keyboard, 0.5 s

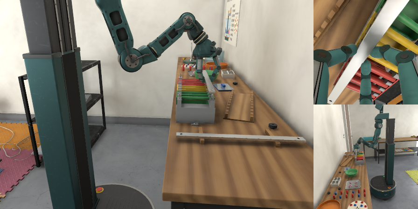R 203 230 981, 7 100 -1, -99 7 10, 22, tips 0 -25 153, 15 8 150, -15 8 150. Base. Camera 355, 0 33 94, 100 1 0

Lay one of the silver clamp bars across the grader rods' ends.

> d1 f3 s3 l2 x15
